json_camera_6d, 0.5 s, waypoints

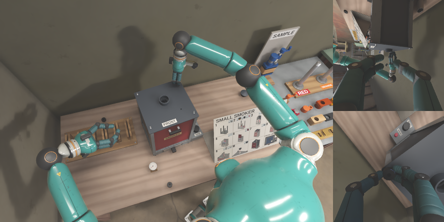R 55 -159 973, -1 51 86, -23 84 -50, 19, tips 0 -19 145, 12 17 146, -12 17 146. L -210 76 774, 69 -32 65, -66 -65 37, 20, tips 0 20 146, 12 -18 147, -12 -18 147. Base. Camera 1109, 1 -51 -86
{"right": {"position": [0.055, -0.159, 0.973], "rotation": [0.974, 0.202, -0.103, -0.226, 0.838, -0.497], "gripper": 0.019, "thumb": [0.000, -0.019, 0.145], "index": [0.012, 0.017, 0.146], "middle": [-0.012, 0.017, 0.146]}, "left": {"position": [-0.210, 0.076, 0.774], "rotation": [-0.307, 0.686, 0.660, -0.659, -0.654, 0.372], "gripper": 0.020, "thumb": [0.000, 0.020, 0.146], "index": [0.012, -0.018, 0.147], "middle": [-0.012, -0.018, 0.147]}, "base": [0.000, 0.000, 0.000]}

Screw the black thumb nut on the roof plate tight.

{"right": {"position": [0.056, -0.158, 0.972], "rotation": [0.669, 0.645, -0.369, -0.743, 0.573, -0.345], "gripper": 0.003, "thumb": [0.000, -0.011, 0.142], "index": [0.012, 0.011, 0.144], "middle": [-0.012, 0.012, 0.145]}, "left": {"position": [-0.209, 0.076, 0.774], "rotation": [-0.307, 0.685, 0.661, -0.659, -0.654, 0.372], "gripper": 0.020, "thumb": [0.000, 0.019, 0.145], "index": [0.012, -0.018, 0.147], "middle": [-0.012, -0.018, 0.147]}, "base": [0.000, 0.000, 0.000]}
